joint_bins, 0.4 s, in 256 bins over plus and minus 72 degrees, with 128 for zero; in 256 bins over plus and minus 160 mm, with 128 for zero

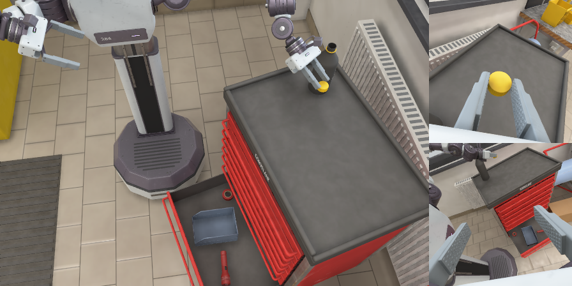R joints 99 55 -40 124 -65 40 -69, 372 -83 1402, 5 85 -52, 100 -8 -4, 104. L joints 34 117 -54 119 -21 -33 -51, 430 656 1186, 70 51 -50, 59 -81 0, 33. Torso joints 818. Camera 1189 203 2186, -51 6 -86, 14 99 -1

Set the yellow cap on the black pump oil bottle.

128 128 128 128 128 128 128 255 138 151 115 141 125 130 140 0 129
